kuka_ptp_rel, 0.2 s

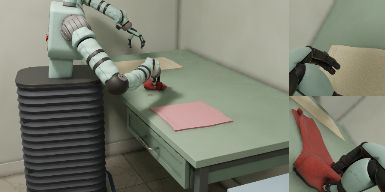R joints 32 49 -41 113 77 -43 -6, 445 -79 836, 17 32 -93, 42 84 36, 8, tips 13 25 106, 19 45 106, 3 46 106. L joints 44 106 -54 125 82 -37 42, 430 361 933, 0 0 -100, -96 29 0, 54, tips 13 -6 104, 18 -73 105, 3 -73 105. Torso joints 232. Base. Camera -10 -1937 1445, 20 92 -33, 98 -21 0

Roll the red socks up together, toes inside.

R: PTP_REL {A1 7.13, A2 -0.79, A3 -3.20, A4 0.06, A5 0.31, A6 -10.48, A7 10.69}
R: GRIP(0.0)
R: SET_thumb({thumb_x -0.1, thumb_y -4.8, thumb_z 0.2})
R: SET_index({index_x -0.4, index_y 3.4, index_z 1.5})
R: SET_middle({middle_x -0.1, middle_y -2.3, middle_z 0.1})
L: PTP_REL {A1 -0.01, A2 0.06, A3 0.00, A4 0.06, A5 -0.04, A6 0.03, A7 0.05}
